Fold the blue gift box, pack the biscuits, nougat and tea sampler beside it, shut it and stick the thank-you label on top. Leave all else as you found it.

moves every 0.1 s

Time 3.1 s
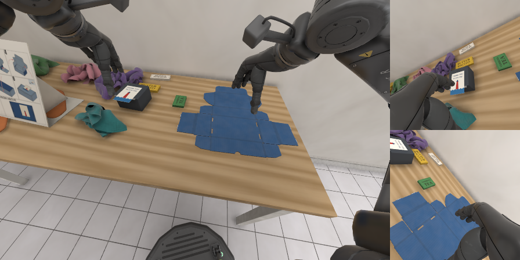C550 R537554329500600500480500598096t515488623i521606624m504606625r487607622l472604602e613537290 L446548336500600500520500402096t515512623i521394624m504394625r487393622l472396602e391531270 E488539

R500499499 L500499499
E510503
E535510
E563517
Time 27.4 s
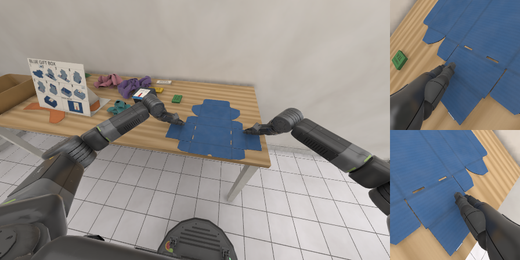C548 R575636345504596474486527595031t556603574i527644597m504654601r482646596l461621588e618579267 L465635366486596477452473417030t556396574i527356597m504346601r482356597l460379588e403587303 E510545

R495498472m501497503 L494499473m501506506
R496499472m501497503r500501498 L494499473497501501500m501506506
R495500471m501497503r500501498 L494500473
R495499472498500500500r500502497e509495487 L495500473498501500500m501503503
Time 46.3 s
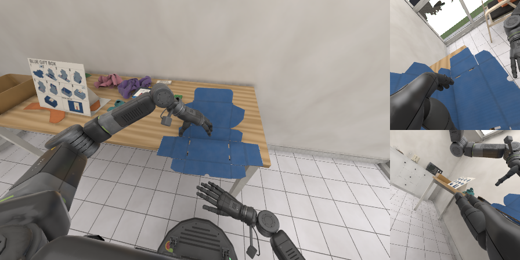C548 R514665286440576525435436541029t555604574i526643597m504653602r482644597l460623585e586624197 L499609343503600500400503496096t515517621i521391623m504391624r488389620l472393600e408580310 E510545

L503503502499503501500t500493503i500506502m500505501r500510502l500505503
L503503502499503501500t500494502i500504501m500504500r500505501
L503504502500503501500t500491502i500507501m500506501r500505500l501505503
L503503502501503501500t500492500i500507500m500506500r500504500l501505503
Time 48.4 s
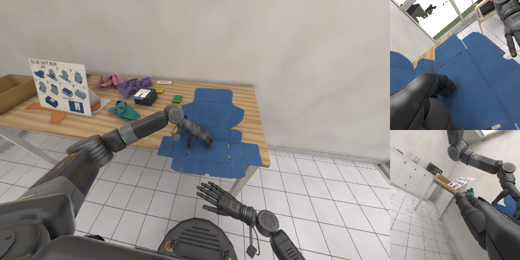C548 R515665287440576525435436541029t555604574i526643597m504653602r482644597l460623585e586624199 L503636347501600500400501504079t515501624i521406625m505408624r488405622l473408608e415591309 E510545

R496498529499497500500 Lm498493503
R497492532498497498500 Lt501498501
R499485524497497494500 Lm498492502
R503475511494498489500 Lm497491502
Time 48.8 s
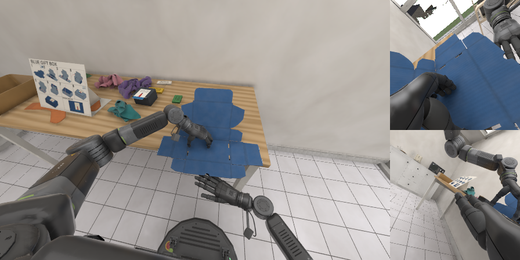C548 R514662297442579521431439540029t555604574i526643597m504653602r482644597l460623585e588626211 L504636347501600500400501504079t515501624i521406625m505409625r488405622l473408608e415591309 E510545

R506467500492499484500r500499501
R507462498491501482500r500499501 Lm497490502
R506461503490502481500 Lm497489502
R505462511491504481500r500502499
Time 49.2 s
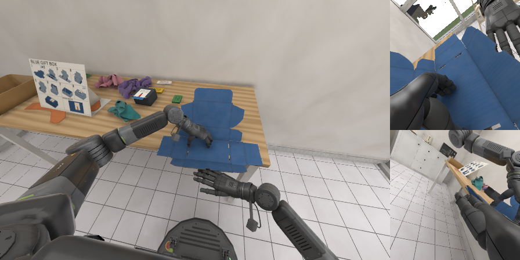C548 R517649296463593509419463546029t555604574i526643597m504653602r483643599l460622587e597622220 L503636347501600500400501504079t515501625i521406625m505408625r488405622l473408608e415590309 E510545

R505464518492506482500 Lt500498500m496488501
R504470525494506484500r500501499l500501498
R504475532496505484500l499502497 Lm497488501
R505486537496502484500 Lm498488501
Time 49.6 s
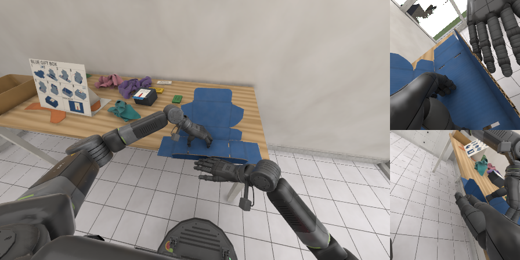C548 R519637305488599502417489555029t555604574i526643597m504653602r482645598l464618590e594623240 L503635347501600501400501504078t515499625i521406625m503407625r488405622l473407608e415590309 E510545

R506496536496500485500l496504495
R504502525497499491500l495505495 Lt500501500m499488501
R502505513l495503496
Rl496502497
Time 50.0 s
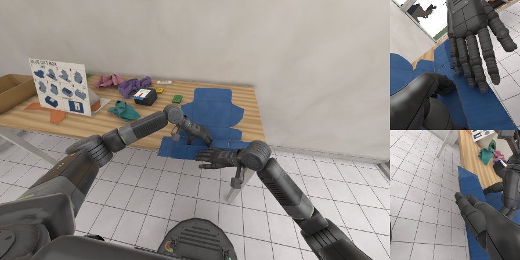C548 R522636314501600499416502554029t555604574i526643597m504653602r485645598l460624584e591620253 L503636347501600501400501504078t515499625i521406625m503407625r488405622l473407608e415590309 E510545

R501503500499501501500r496500500l499500500 Lt500502500m499487501
R498499488500501505500r495500500l501499501e501507483
R496497475501502509500l502498502
R496503467502500512500r498500500l501498502 Lt499503500m499487501
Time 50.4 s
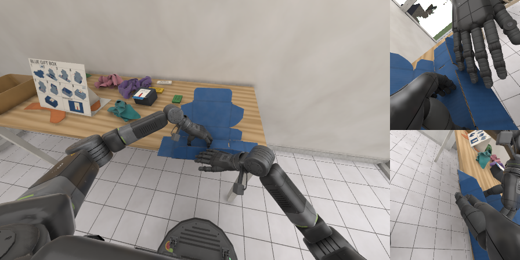C548 R520635309495600501417495556029t555604574i526643597m504653602r481645597l460623584e592622246 L503635347501600500400501504078t516499625i521406625m504406625r488405622l473407608e415590309 E510545

R496512467502498513500r501500500l500499502
R497521471502497512500l500500501
R498524476502497511500 Lt499504499m500486500
R499517486501498507500r501500500
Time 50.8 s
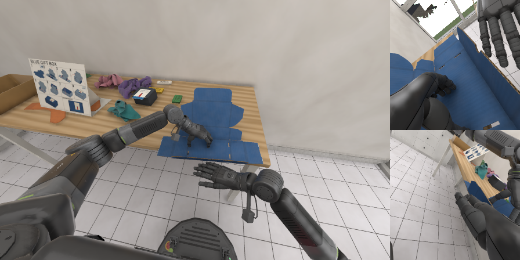C548 R518642296478597505417479552029t555604574i526643597m504653602r482645597l461623585e596623227 L503635347501600501400501504078t515499625i521406625m504407625r488405622l473407608e415590309 E510545

R500508495 Lt499504499
Lt499505499
hold
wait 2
Lt498505500
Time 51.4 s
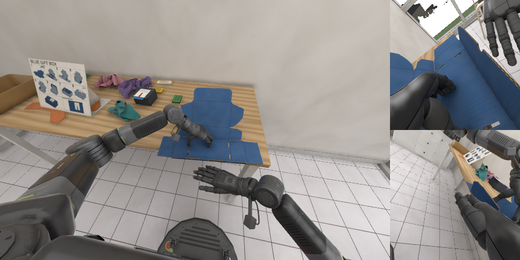C548 R518644295476597505418477552029t555604574i526643597m504653602r482645598l461623586e597623224 L503635347501600501400501503079t516500624i521406625m504405625r488405622l473407608e415590309 E510545

R500500503
hold
Lt498505499m500489501
hold
Lt498506499m500490501
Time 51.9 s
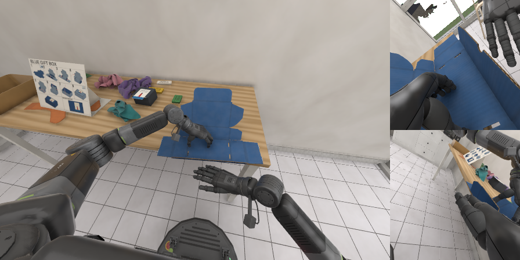C548 R518644295476597505418477552029t555604574i526643597m504653602r482645598l461623586e597623224 L503635347501600501400501503080t515500625i521406625m504403625r488405622l473407608e415590309 E510545

hold
R511495500494501501500 Lm500491501
R529486498484505504500
R544480497477509506500l499500500
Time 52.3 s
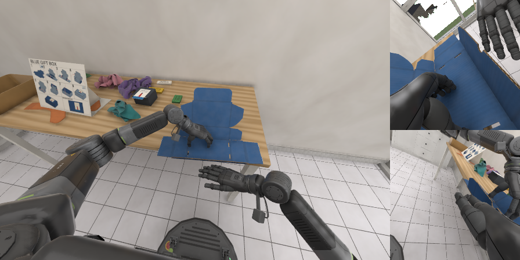C548 R525640294472596493421481558029t555604574i526643597m504653602r483645598l461623586e601620225 L503635347501600501400501503080t515500625i521406625m504404625r488405622l473407608e415590309 E510545

R549478496474510507500e528479498 Lm500492501
R548478496473510507500 Lt497506499
R548478496473510507500l500500499 Lm500492501
R545481496473510507500
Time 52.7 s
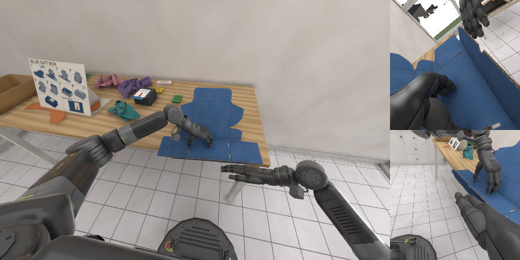C548 R545630290460584464432498573029t555604574i526643597m504653602r483645598l460623585e612611224 L503635347501600501400501503081t515501625i521406625m504404625r488405622l473406608e414590309 E510545

R536486496473511507500
R524492498473512507500 Lm500492500
R514497499473514507500 Lt497505498
R507501500474514507500l500500501 Lm500493501
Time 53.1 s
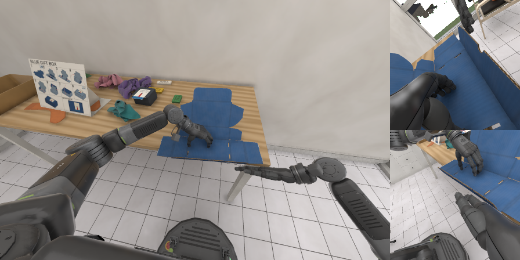C548 R553626288443561445445521581029t555604574i526643597m504653602r483645598l460623584e616606222 L503635347501600501400501503081t515501624i521406625m504404625r488405622l473406607e414590309 E510545

R504502499474514507500
R505499506479511505500
R510492518489506502500
R513486529497500500500l500500499 Lm501494502
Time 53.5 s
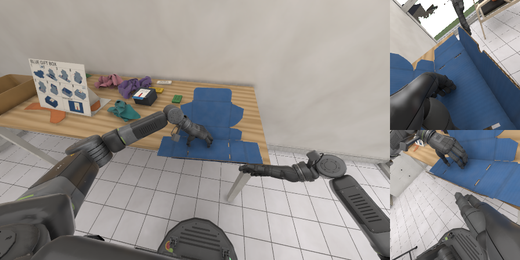C548 R556624291432544441454537581029t555604574i526643597m504653602r483645598l460623585e617605224 L503635347502600501400502503082t515502623i521406625m504404625r488405622l473406607e414591309 E510545

R512484534500494500500 Lt498504500
R505485535500490500500i500499501l500500499 Lt498503500
R497485536500488500500i501499501
R486488532501487500500 Lt497502499m501494501
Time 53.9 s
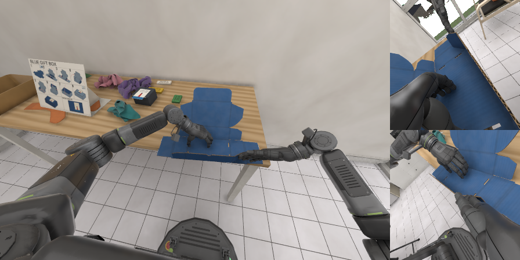C548 R558618304441544432443537573027t555604574i526641599m502651604r483645598l460623585e614605243 L503635347502600501400502503081t515502624i521406625m504405625r488405622l473406607e414591309 E510545

R475492527501487500500m502502498 Lt497502500
R469499514501487500500i501501500m503503497 Lt497501500
R468506498500487500500
R481506494500492500500i500503498m503501499 Lt497500500
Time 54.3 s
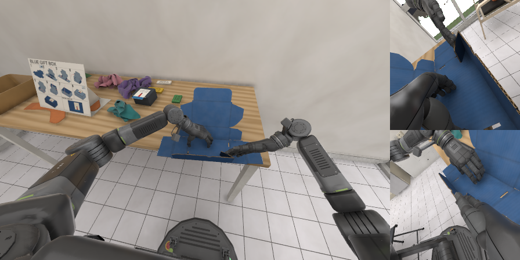C548 R547618307454544423430537562029t555604574i529642599m504655601r483645598l460623585e606606257 L503635347501600501400501503081t516501624i521406625m504404625r488405622l473406607e414590308 E510545

R501499502500500500500i499503497m502501499 Lm500495502
R519494509500507500500 Lm500496502
R528495506500510500500m500501499
R528499503500513500500i500501499m499498502
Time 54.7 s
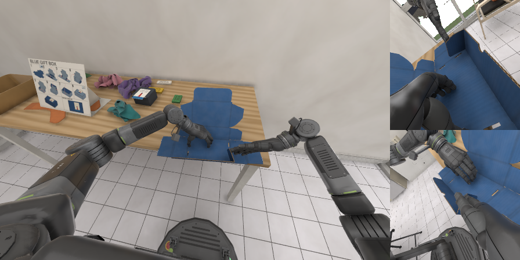C548 R554617309447544428437536568031t555604574i527645596m506656600r483645598l460623585e608605255 L503635347501600501400501503081t516501624i521406625m504404625r488405622l473406607e414590309 E510545

R526503507500518500500m499499501 Lm500497502
R524505514499520500500m499499501 Lt496500500
R524505519499517500500m499499500
R524503524500511500500 Lm500497501
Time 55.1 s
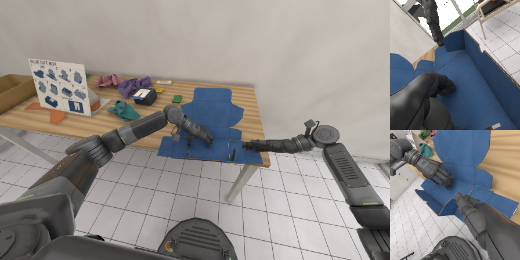C548 R564618315431544443456537582030t555604574i527645595m504653602r483645598l460623585e613604248 L503635347502600501400502503081t515501624i521406625m504405625r488405622l473406607e414591309 E510545

R526501528500505500500
R521500525
R511500514
hold
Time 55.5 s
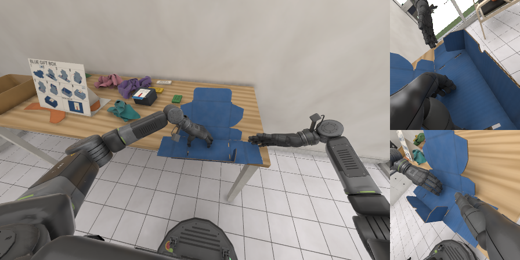C548 R571618323429544445458537583030t555604574i527645595m504653601r483645598l460623585e612602253 L503635347501600500400501503081t515501624i521406625m504405625r488405622l473406607e414590308 E510545

Lm500498502
Lt496499500
Lm501498502
hold
R499501502 Lm501498502
hold
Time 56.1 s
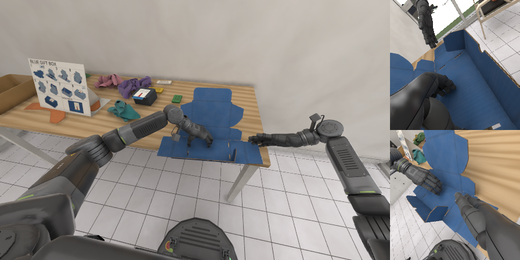C548 R571618323429544445458537583030t555604574i527645595m504653601r483645598l460623585e612602253 L503635347501600500400501503081t515501624i521406625m504405625r488405622l473406607e414590309 E510545

Lt496498500
Lm501499502
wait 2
R502500522
R505501542
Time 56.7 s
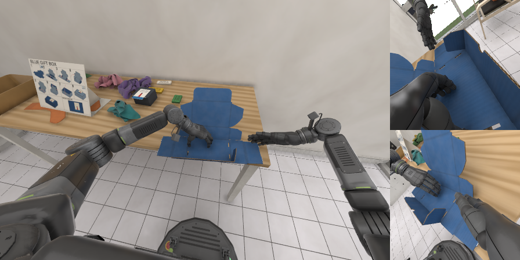C548 R572619328429544445458537583030t555604574i527645595m504653602r483645598l460623585e611601256 L503635347501600501400501503081t515501624i521406625m504405625r488405622l473406607e414591309 E510545

R504501553 Lt496497500
R500503550
R486505540 Lm500500502
R472508528
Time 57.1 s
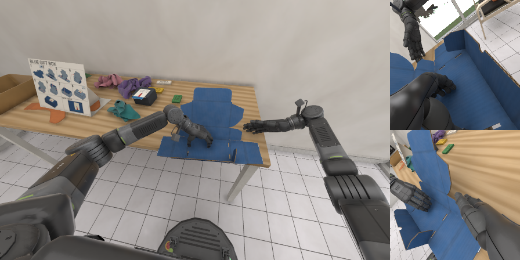C548 R569620346429543444457537583030t555604574i527645595m504653601r483645598l460623585e602593276 L503635347502600500400502503081t515501624i521406625m504405625r488405622l473406607e414590308 E510545

R467508514l500500501
R471504504
R483502500
R494501498
